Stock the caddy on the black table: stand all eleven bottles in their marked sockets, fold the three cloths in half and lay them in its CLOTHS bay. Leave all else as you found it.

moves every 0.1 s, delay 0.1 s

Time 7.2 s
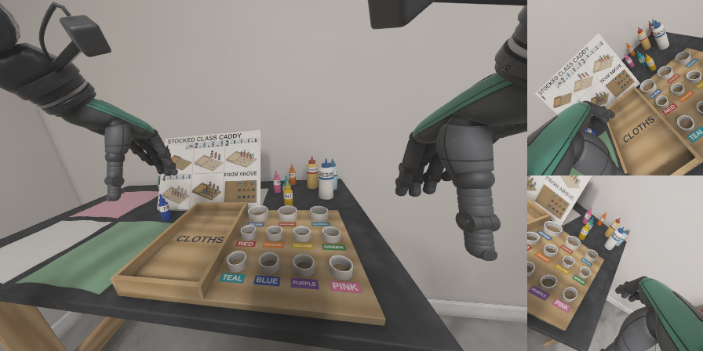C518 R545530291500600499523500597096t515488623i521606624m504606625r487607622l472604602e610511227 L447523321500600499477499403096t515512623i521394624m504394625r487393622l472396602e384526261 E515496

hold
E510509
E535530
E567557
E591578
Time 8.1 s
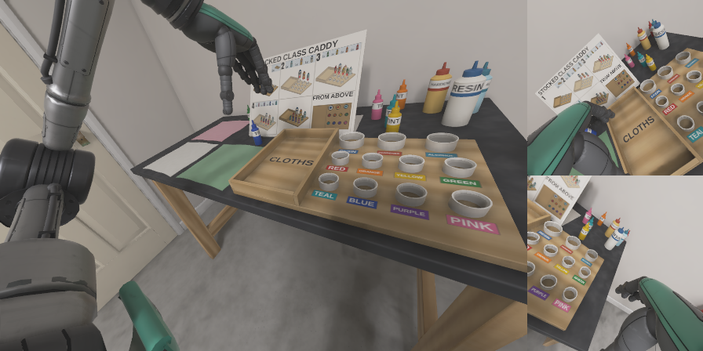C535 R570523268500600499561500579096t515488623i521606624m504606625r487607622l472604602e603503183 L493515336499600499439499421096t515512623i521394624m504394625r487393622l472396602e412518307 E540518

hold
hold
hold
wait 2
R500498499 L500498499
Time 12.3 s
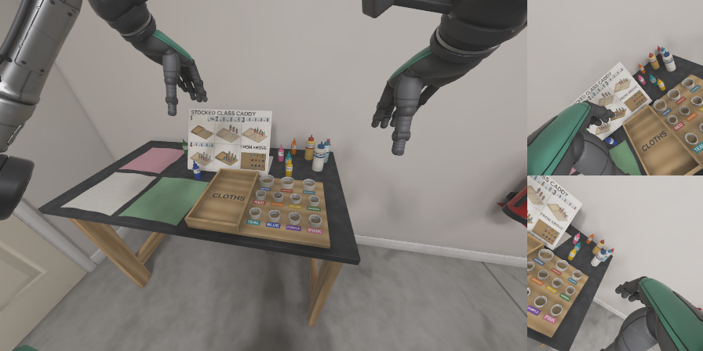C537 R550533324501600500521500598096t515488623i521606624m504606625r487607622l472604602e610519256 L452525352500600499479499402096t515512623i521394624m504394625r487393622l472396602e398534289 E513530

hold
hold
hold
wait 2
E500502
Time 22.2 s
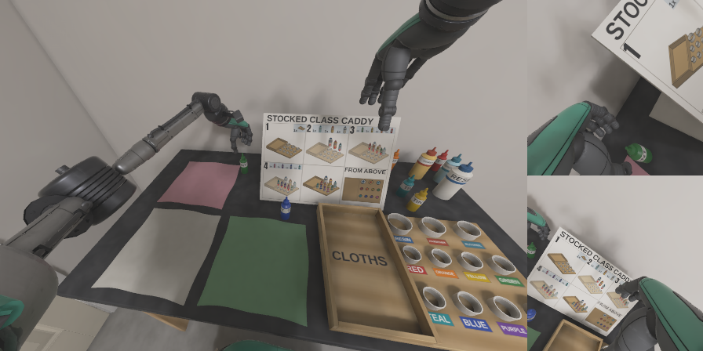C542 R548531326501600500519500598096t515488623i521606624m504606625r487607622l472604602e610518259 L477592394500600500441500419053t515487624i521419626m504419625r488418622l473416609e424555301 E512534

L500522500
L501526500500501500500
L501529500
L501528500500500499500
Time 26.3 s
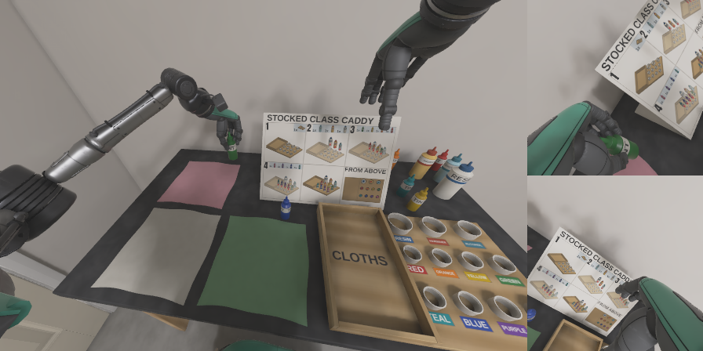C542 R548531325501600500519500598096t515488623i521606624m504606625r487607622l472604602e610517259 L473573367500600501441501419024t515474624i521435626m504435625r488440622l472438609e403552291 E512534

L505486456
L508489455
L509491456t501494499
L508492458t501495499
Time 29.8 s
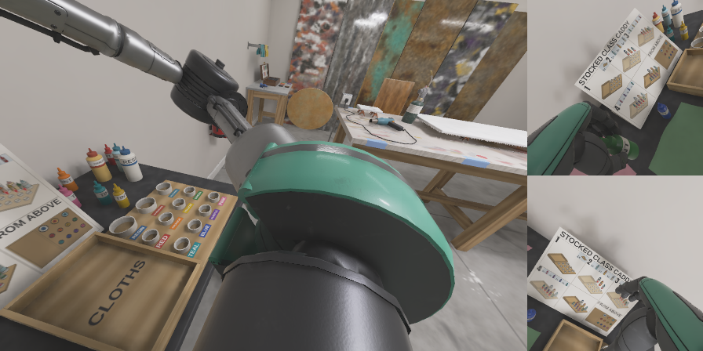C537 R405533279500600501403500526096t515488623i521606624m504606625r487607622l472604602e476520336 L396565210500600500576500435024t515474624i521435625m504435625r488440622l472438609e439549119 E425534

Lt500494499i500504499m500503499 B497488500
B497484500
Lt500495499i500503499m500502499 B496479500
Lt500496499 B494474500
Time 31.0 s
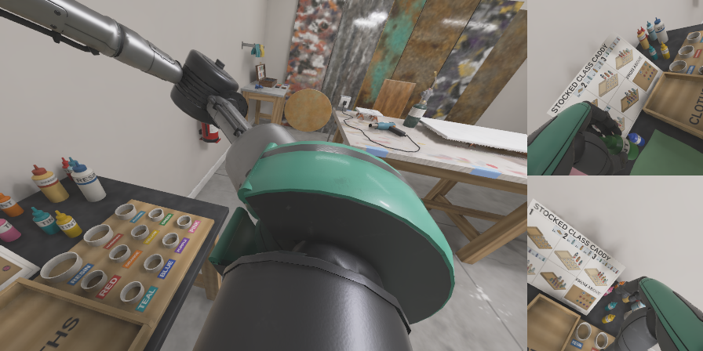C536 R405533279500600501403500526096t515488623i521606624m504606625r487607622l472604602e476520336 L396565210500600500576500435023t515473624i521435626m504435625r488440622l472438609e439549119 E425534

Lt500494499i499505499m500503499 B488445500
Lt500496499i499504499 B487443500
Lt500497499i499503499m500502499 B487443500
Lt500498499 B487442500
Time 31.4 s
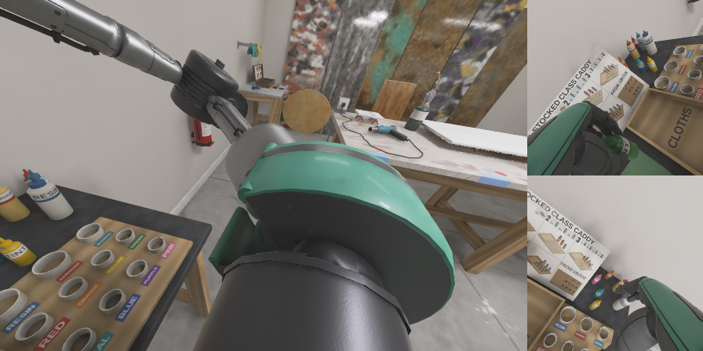C536 R405533279500600501403500526096t515488623i521606624m504606625r487607622l472604602e476520336 L396565210500600500576500435024t515474625i521435626m504435625r488440622l472438609e439549119 E425534

Li500502500 B487441500
Lt500494499i500503499 B487441500
Lt501489498i500505499m500502500 B487442500
B487442500
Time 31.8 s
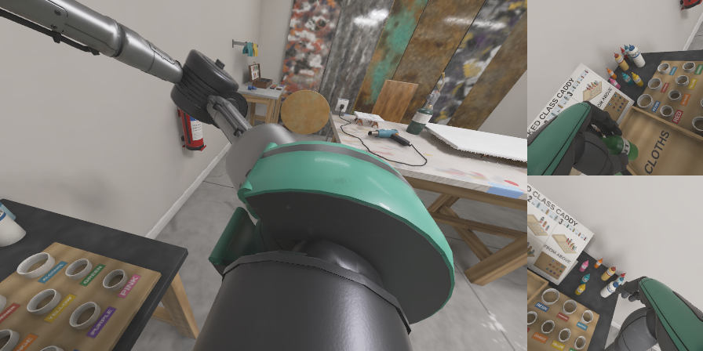C536 R405533279500600501403500526096t515488623i521606624m504606625r487607622l472604602e476520336 L396565210500600500576500435025t515475624i521436626m504435625r488440622l472438609e439549119 E425534

Li500506499m500504499r500501500l500501500 B487443500
Lt500493498 B487445500
Lt500495499i500505499m500504499 B488447500
Lt500496500i500504499m500503499 B489450500
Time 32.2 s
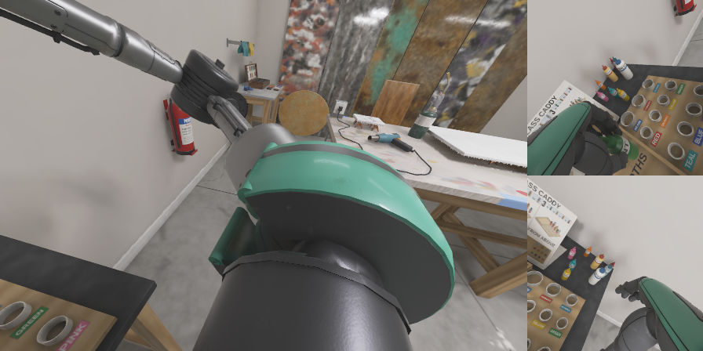C537 R405533279500600501403500526096t515488623i521606624m504606625r487607622l472604602e476520335 L396565210500600500576500435024t515473624i521435626m504435625r488441622l472439609e439549119 E425534

Lt500497500i500502499m500502499 B489452500
B490455500
Lt501497499 B491458500
Lm500501500 B492462500
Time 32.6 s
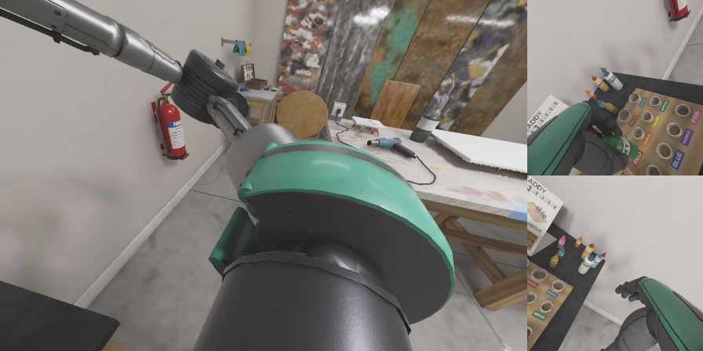C537 R405533279500600501403500526096t515488623i521606624m504606625r487607622l472604602e476520336 L396565210500600500576500435025t515475625i521436626m504435625r488441622l472439609e439549119 E425534

L499500499 B492465500
B493469500
Lt500494499 B494474500
Lt500493499i499503499 B495478500
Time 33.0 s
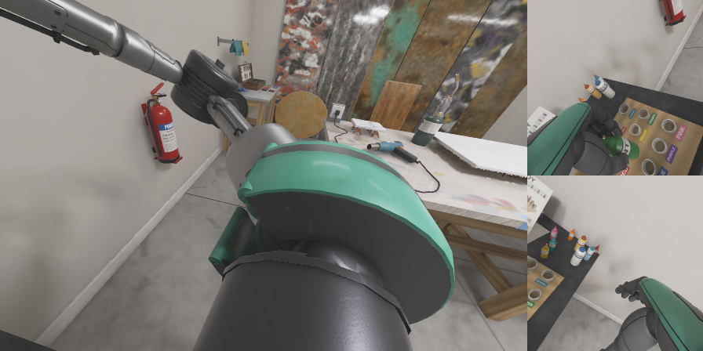C537 R405533279500600501403500526096t515488623i521606624m504606625r487607622l472604602e476520335 L396565210500600500576500435025t515475624i521436626m504435625r488441622l472439609e439549119 E425534

Lt500493499m501502499 B496483500
Lt500494499 B497488500
Lt500495499 B498492500
Lt500496499
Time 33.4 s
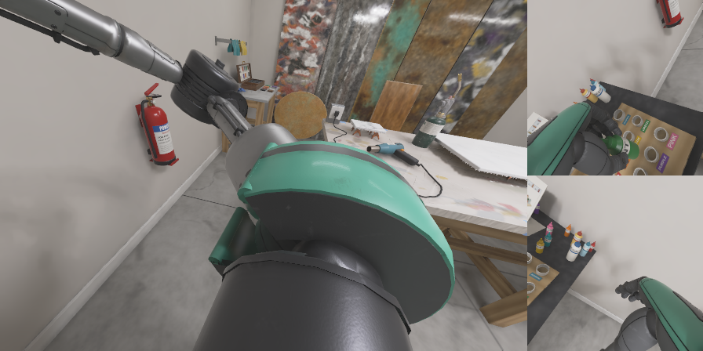C537 R405533279500600500403500526096t515488623i521606624m504606625r487607622l472604602e476520335 L396565210500600500576500435024t515474625i521435626m504435625r488441622l472439609e438549119 E425534

hold
hold
Lt500494499
Lt500493499
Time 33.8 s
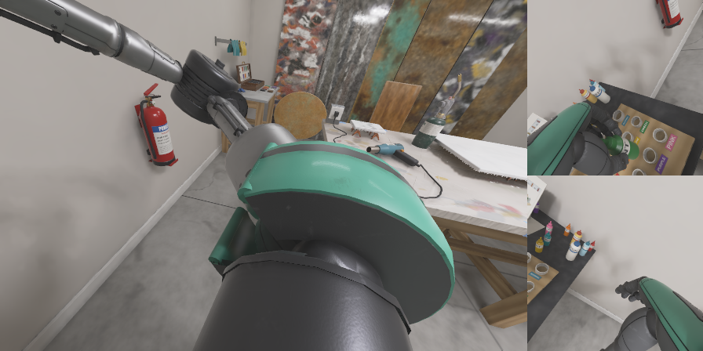C536 R405533279500600501403500526096t515488623i521606624m504606625r487607622l472604602e476520336 L396565210500600500576500435025t515475624i521436625m504435625r488441622l472439609e439549119 E425534

Lt500492498i500504499m500503499
Lt500493498
Lt500494499
hold
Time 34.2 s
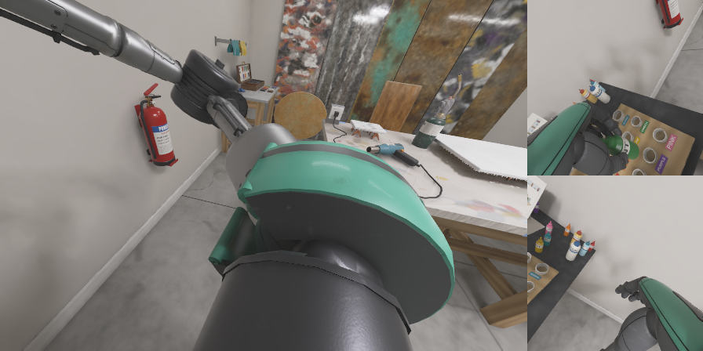C537 R405533279500600501403500526096t515488623i521606624m504606625r487607622l472604602e476520336 L396565210500600500576500435024t515474624i521436625m504435625r488441622l472439609e439549119 E425534

Lt500491498i500505499
Lt500492498
Lt500493499i500504499 B500498503
Lt500494499 B501495509
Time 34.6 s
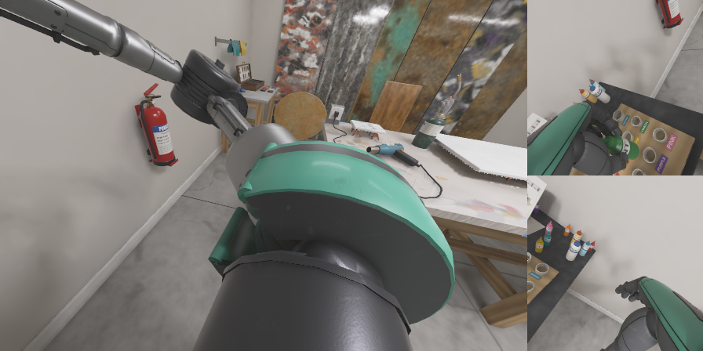C536 R405533279500600501403500526096t515488623i521606624m504606625r487607622l472604602e476520336 L396565210500600500576500435024t515474624i521436626m504435625r488441622l472439609e439549119 E425534

Lt500495499i500503499 B502490515
Lt500495499m500502499 B502486521
Lt500496499 B502482528
Li499502500 B503479534
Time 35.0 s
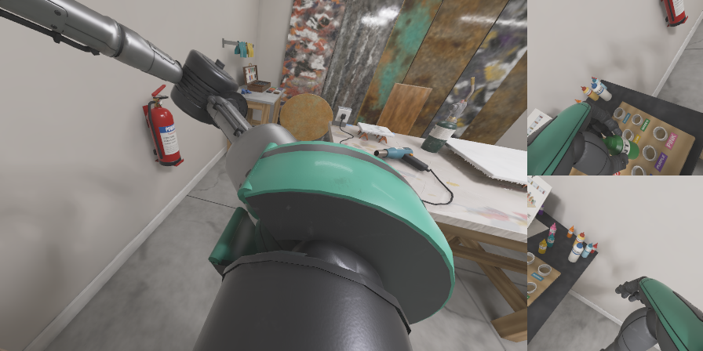C536 R405533279500600501403500526096t515488623i521606624m504606625r487607622l472604602e476520336 L396565210500600500576500435024t515475625i522436625m504435625r488441622l472439609e439549120 E425534

Lt500495499 B504475539
Lt501493499i499503500 B505472545
Li500504499 B506469550
Lt500494499 B507466555
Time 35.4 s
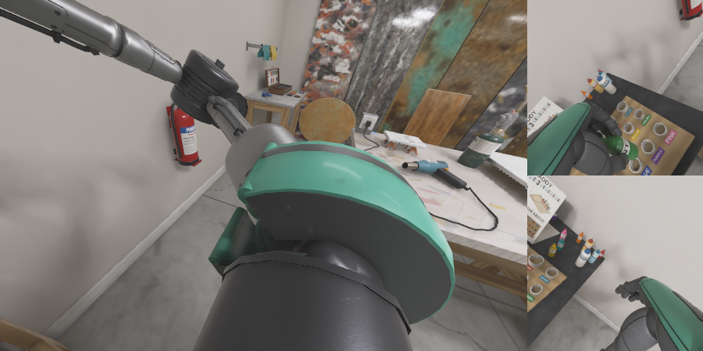C536 R405533279500600501403500526096t515488623i521606624m504606625r487607622l472604602e476520336 L396565210500600500576500435024t515474624i521435626m504435625r488441622l472439609e439549120 E425534

Lt500496499i500503499 B507462560
B507459565
Lt500497500m500502500 B508457568
B509455572
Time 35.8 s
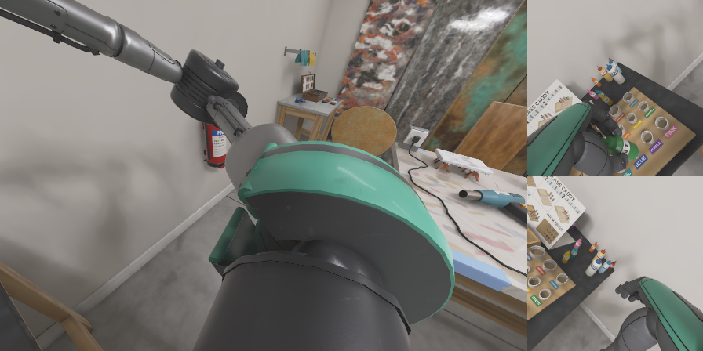C536 R405533279500600501403500526096t515488623i521606624m504606625r487607622l472604602e476520336 L396565210500600500576500435024t515475624i521436626m504435625r488441622l472439609e439549119 E425534

Lt500496499 B510453575
B510452578
Lt500497499 B510450581
Li500502500 B511449583
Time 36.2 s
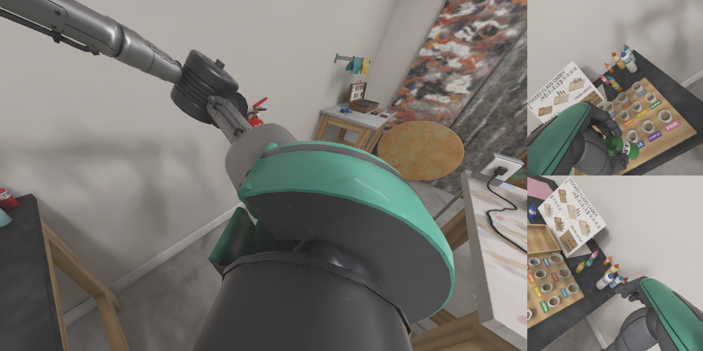C536 R405533279500600501403500526096t515488623i521606624m504606625r487607622l472604602e476520336 L396565210500600500576500435025t515475625i521436626m504435626r488441622l472439609e439549119 E425534

B511447584
Lt500495499 B511447585
Lt500496499i500502499 B511447586
B511447586
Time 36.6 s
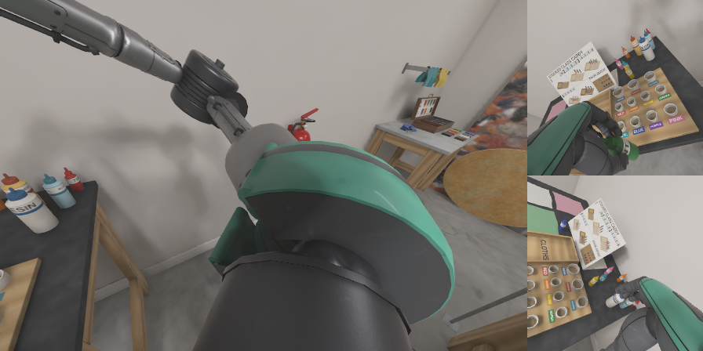C536 R405533279500600501403500526096t515488623i521606624m504606625r487607622l472604602e476520336 L396565210500600500576500435025t515475624i521436626m504435626r488441622l472439609e439549119 E425534

B511447585
Lt501495499 B511447584
Lt501492499i499503499 B511448583
Lt501491499i499504499m500502499 B511449581
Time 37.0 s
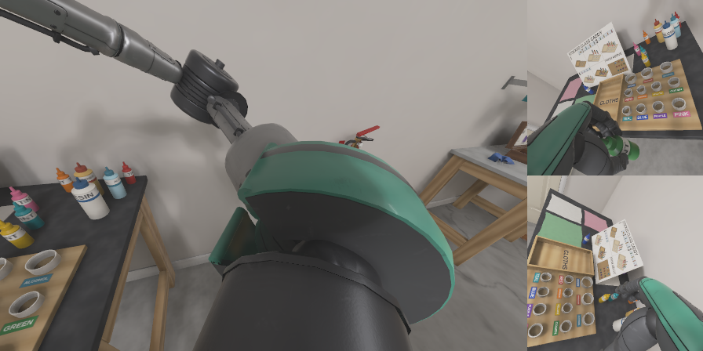C536 R405533279500600501403500526096t515488623i521606624m504606625r487607622l472604602e476520336 L396565210500600500576500435025t515475624i521436626m504435626r488441622l472439609e439549119 E425534

Lm500503499 B510451579
Lt500494499i500504499 B509453576
Lt500496499 B509455573
Li500503499m501502499 B509456570
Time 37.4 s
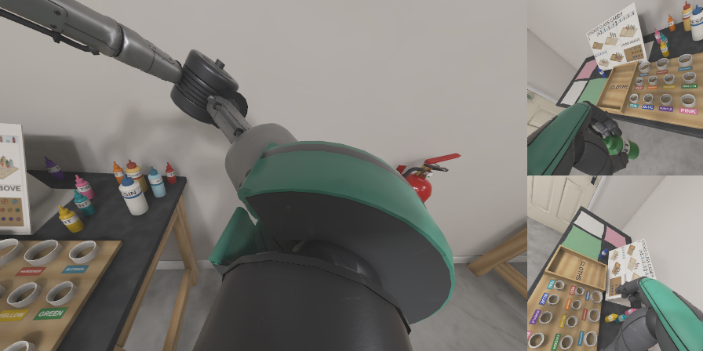C537 R405533279500600501403500526096t515488623i521606624m504606625r487607622l472604602e476520335 L396565210500600500576500435024t515474625i521435626m504435626r488441622l472439609e439549119 E425534

Lt500497499 B508459566
Li500502500 B507462562
B507465557
Lt500493499i500503500 B506467552
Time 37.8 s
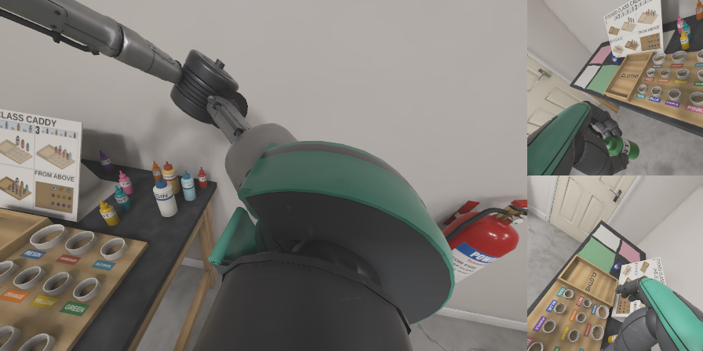C537 R405533279500600501403500526096t515488623i521606624m504606625r487607622l472604602e476520335 L396565210500600500576500435025t515475624i521436626m504435625r488441622l472439609e439549119 E425534

B505471546
Lt500494499i500503499 B504474541
Lt500496499 B503478535
B503481530
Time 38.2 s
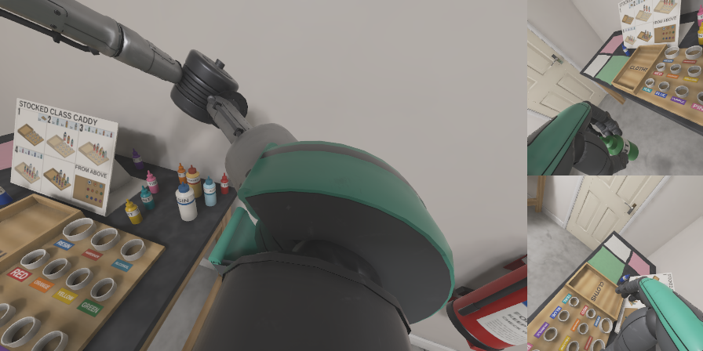C537 R405533279500600501403500526096t515488623i521606624m504606625r487607622l472604602e476520335 L396565210500600500576500435024t515474625i521436626m504435625r488441622l472439609e439549119 E425534

Lt500497499i499502499 B502485524
B502489517
Lt500495499i500503499 B501494510
Lt501491498i500504499m500503499 B500497505
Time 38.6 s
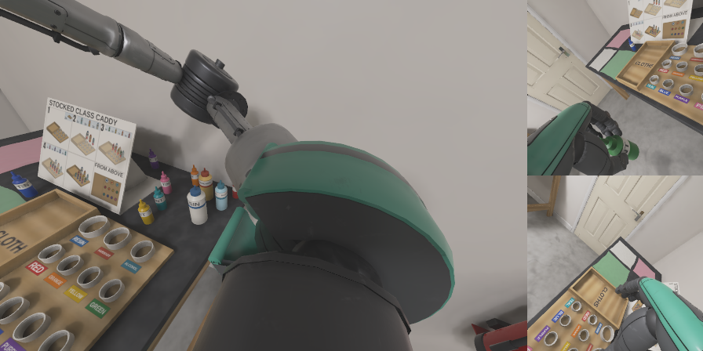C537 R405533279500600501403500526096t515488623i521606624m504606625r487607622l472604602e476520335 L396565210500600500576500435025t515475624i521436625m504435625r488441622l472439609e439549119 E425534

Lt501488498i500506499m500504499
hold
Lt501490498
Lt500493499i499505499
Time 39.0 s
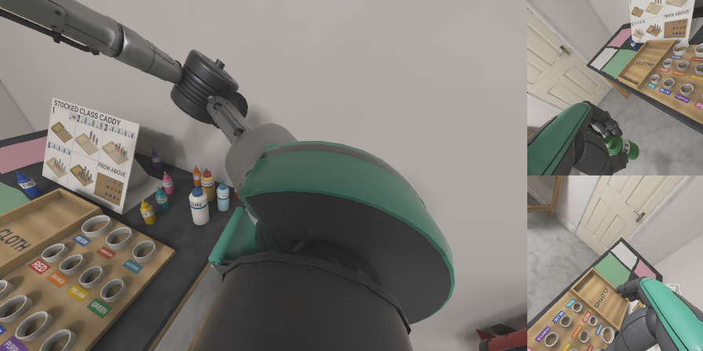C536 R405533279500600501403500526096t515488623i521606624m504606625r487607622l472604602e476520336 L396565210500600500576500435023t515473624i521436626m504435626r488441622l472439609e439549119 E425534

Lt500495499i499504499m500503499
Lt500496499i500503499
Lt500496499m500502499
Lt500497499i500502499
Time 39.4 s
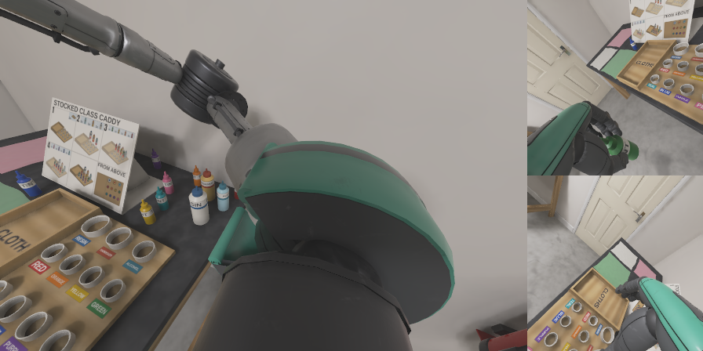C537 R405533279500600501403500526096t515488623i521606624m504606625r487607622l472604602e476520336 L396565210500600500576500435024t515474625i521436626m504435626r488441622l472439609e439549119 E425534

hold
E502500
E516502
E544506
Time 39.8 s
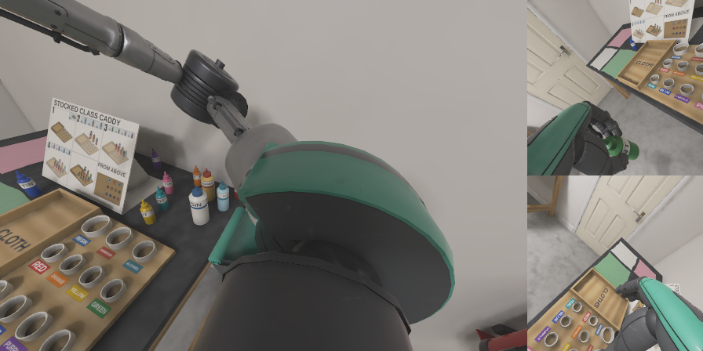C537 R405533280500600501403500526096t515488623i521606624m504606625r487607622l472604602e476520336 L396565210500600500576500435025t515475624i521436625m504435625r488441622l472439609e439549119 E426534

E578511
E605515
E617517
E610516
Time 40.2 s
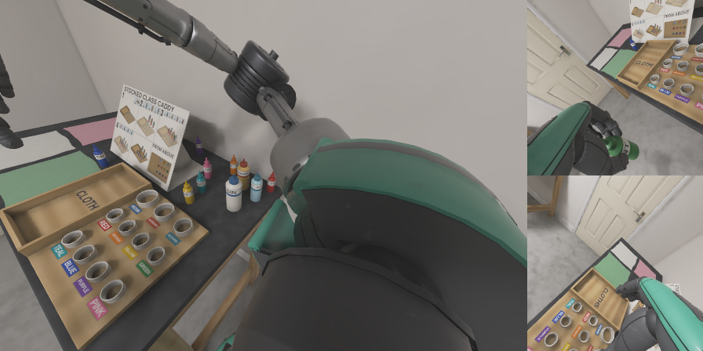C540 R422532303500600501414500551096t515488623i521606624m504606625r487607622l472604602e506518339 L396563239500600500556500417025t515475624i521436625m504435625r488441622l472439609e413547140 E441537

E586512
hold
hold
hold
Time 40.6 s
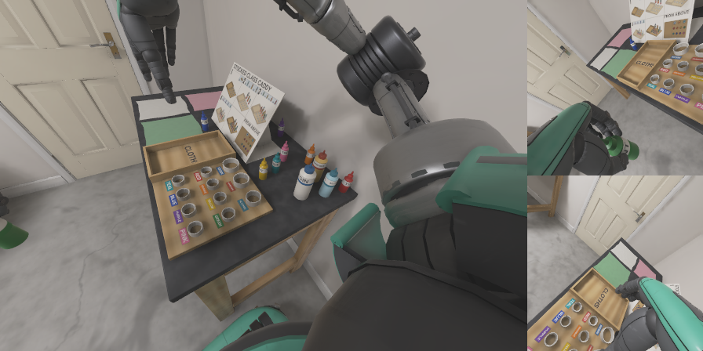C546 R459530329501600500441500581096t515488623i521606624m504606625r487607622l472604602e550516328 L409561280500600500519500402025t515475624i521436625m504435625r488441622l472439609e386545182 E464540

hold
hold
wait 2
Lt501493499i500503500
R500500499499500501500 Lt501489498i500505499m500503499
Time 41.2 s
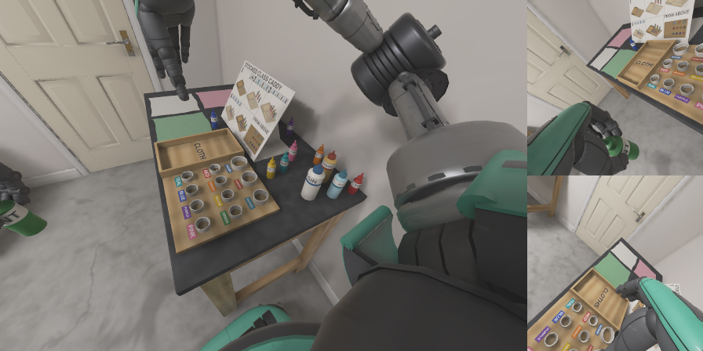C546 R462529330501600500443500582096t515488623i521606624m504606625r487607622l472604602e553516327 L411561283500600500517500401025t515475624i521436625m504435625r488441622l472439609e385545186 E465540

R499502496496500502500
R498504493493500504500e504502500 Lt500492499i499504499
R497506490490501506500e507503500 Lt500495499m500503499
R496507487486502508500e510505500 Lt500496499i499503499m500502499
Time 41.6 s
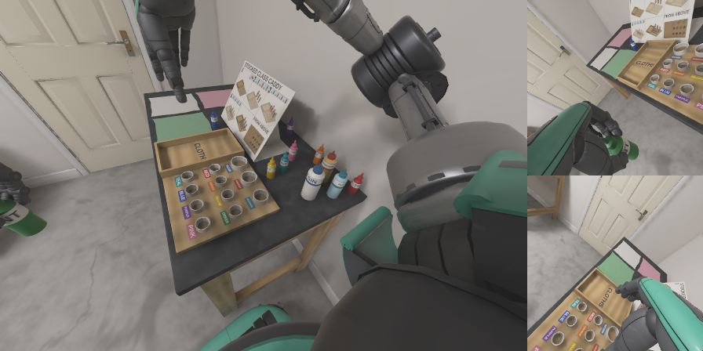C546 R462530328498600495443503582096t515488623i521606624m504606625r487607622l472604602e554517327 L411561283500600500517500401024t515474624i521436626m504435625r488441622l472439609e385545186 E465540

R496507483482502509500e511506500 Lt500496499i500502499
R495506479478503510500e513507501 Lt500497500
R495503476474505512500e516506500
R496500473470506513500e519507498 Lt500495499i500503500
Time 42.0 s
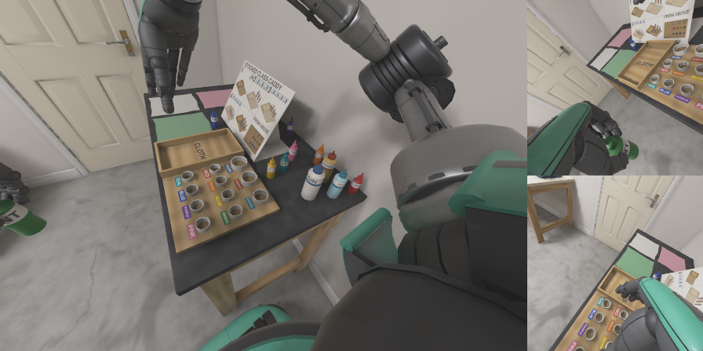C546 R459533320485594470445517582096t515488623i521606624m504606625r487607622l472604602e558519327 L411561283500600500517500401025t515475625i521436625m504435625r488441622l472439609e385545186 E465540

R496495471466508514500e519511498 Lt500495499i500502500
R497488472462510514500e520511497 Lt500496499
R498481474457513513500e523509495 Lt500497499
R499473478453515512500e523510494 Lm500501500
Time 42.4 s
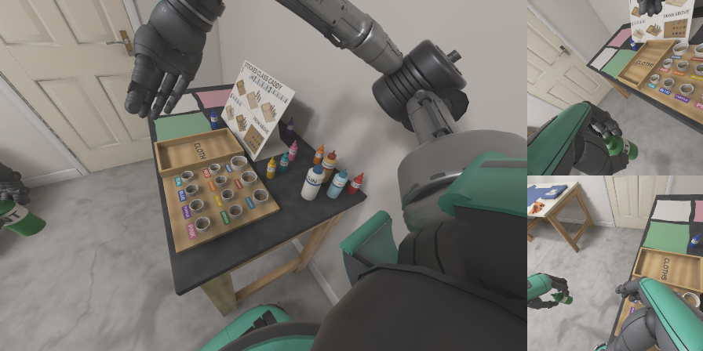C546 R457530306463564433448546572096t515488623i521606624m504606625r487607622l472604602e567522326 L411561282500600500517500401025t515475625i521436626m504435625r488441622l472439609e385545186 E466540

R501467485449516511500e526509492
R504462495445517510500e525512491
R506458507441519508500e526510489 Lt500494499i500503499m501502499
R508459520438519506500e528509487
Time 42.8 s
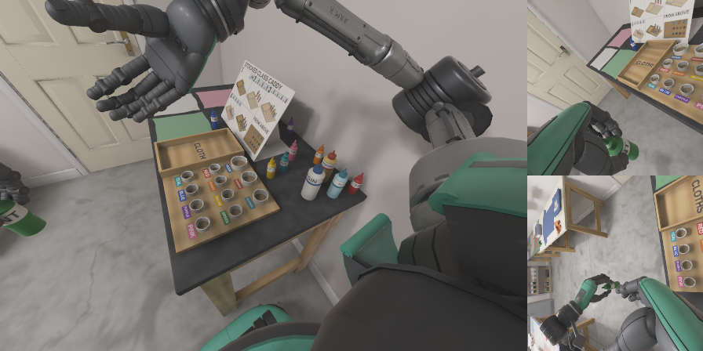C546 R456514299439499421452581535096t515488623i521606624m504606625r487607622l472604602e577527323 L411561283500600500517500401025t515475624i521436626m504435625r488441622l472439609e385545186 E465540

R511463533436520506500e528509485
R515470545433520505500e526509484 Lt500493499
R519480555431520504500e527507482
R523493562430519504500 Lt500494499
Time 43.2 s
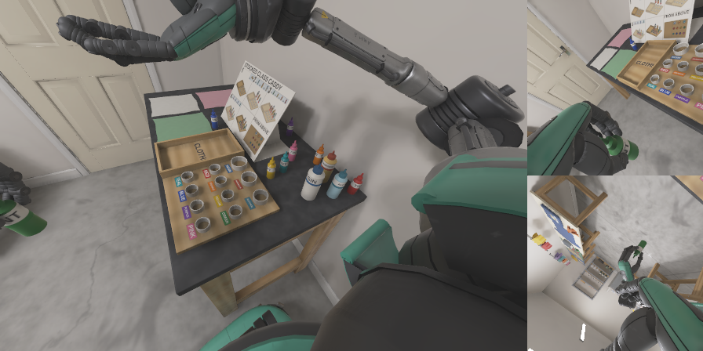C546 R459496314424440475448580469096t515488623i521606624m504606625r487607622l472604602e588531317 L411561283500600500517500401024t515474624i521436626m504435625r488441622l472439609e385545186 E465540

R528508565430519505500 Lt500495499
R533522564430520506500 Lt500496499
R537535558431520506500
R539546550433520507500
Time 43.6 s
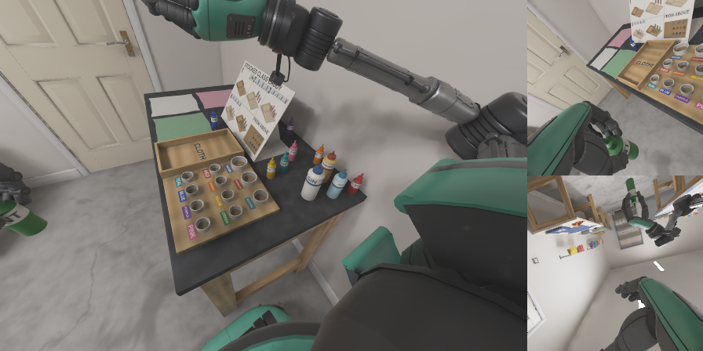C546 R470499344431457558430518431096t515488623i521606624m504606625r487607622l472604602e599533308 L411561283500600500517500401024t515474625i521436626m504435625r488441622l472439609e385545186 E465540

R541554539435520507500 Lt501495499
R543560527437521508500 Lt501494499
R546564515441523507500e517497475
R549564504445525506500e517498473
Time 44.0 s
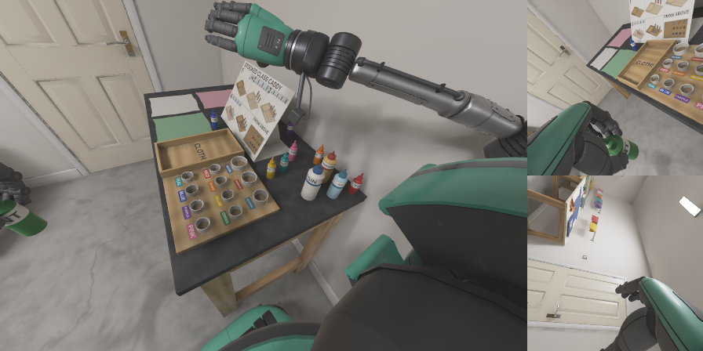C546 R488525363455529585415457470096t515488623i521606624m504606625r487607622l472604602e608532298 L411561283500600500517500401024t515475625i521436626m504435625r488441622l472439609e385545186 E465540

R555561496450526504500
R560556490456526501500
R560547486463525499500
R556537483470523497500
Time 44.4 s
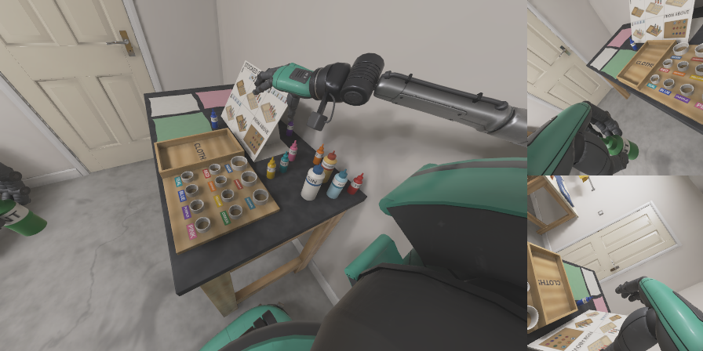C546 R512553362480582553419455539096t515488623i521606624m504606625r487607622l472604602e615529285 L411561283500600500517500401024t515474625i521436626m504435625r488441622l472439609e385545186 E465540

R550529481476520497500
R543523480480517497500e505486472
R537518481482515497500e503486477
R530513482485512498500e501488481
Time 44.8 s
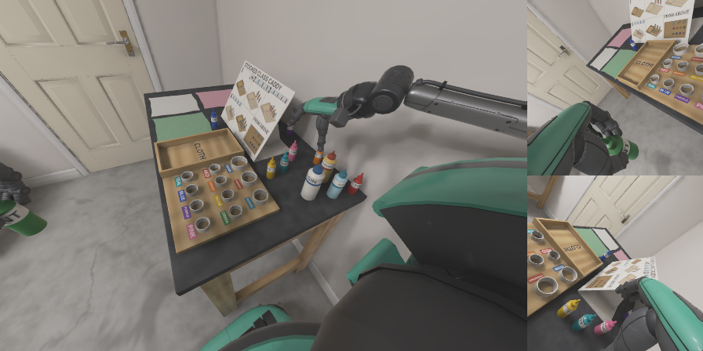C546 R535568354495598521436480574096t515488623i521606624m504606625r487607622l472604602e619524271 L411561283500600500517500401024t515474625i521436626m504435625r488441622l472439609e385545186 E465540

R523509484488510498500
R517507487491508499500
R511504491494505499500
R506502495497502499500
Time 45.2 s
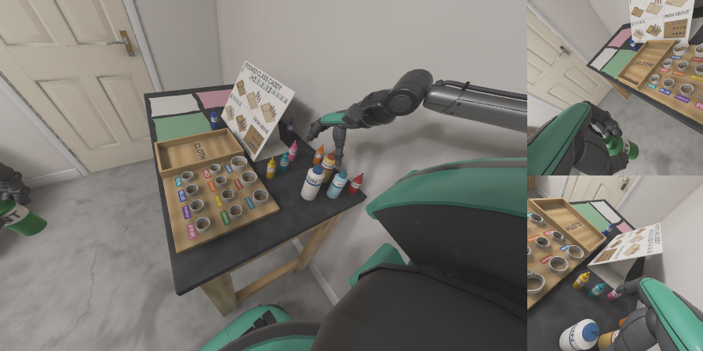C546 R546573346499600503449497586096t515488623i521606624m504606625r487607622l472604602e619520264 L411561283500600500517500401024t515474625i521436626m504435625r488441622l472439609e385545186 E465540

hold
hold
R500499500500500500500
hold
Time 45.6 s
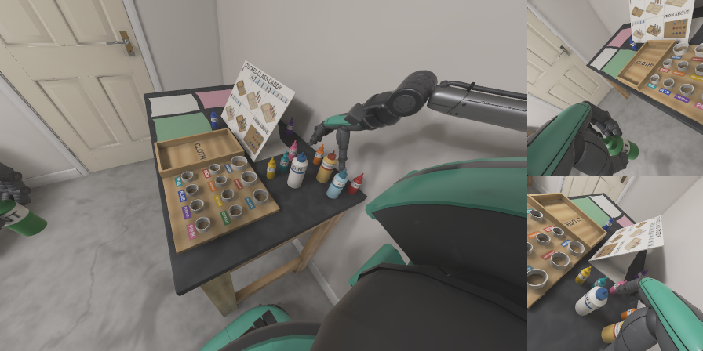C546 R548574345500600500450500587096t515488623i521606624m504606625r487607622l472604602e619520263 L411561283500600500517500401024t515474625i521436626m504435625r488441622l472439609e385545186 E465540

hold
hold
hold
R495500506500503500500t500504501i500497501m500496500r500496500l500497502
